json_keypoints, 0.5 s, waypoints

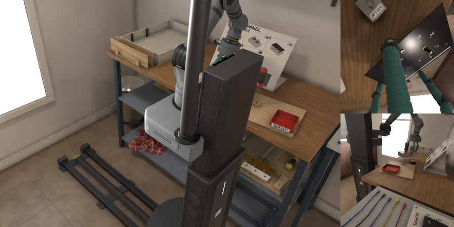R 216 -435 939, 11 14 -98, -80 61 -1, 126. Base. Camera -528 802 1745, 52 -60 -60, -73 -68 5
{"arm": {"points": [203.0, -451.2, 1057.3, 274.4, -478.7, 939.6, 158.3, -390.5, 938.8]}, "base": [0.0, 0.0, 0.000]}

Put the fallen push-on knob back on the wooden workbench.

{"arm": {"points": [388.5, -414.0, 1073.4, 460.0, -423.9, 955.3, 335.2, -365.0, 955.5]}, "base": [0.1, 0.0, 0.000]}
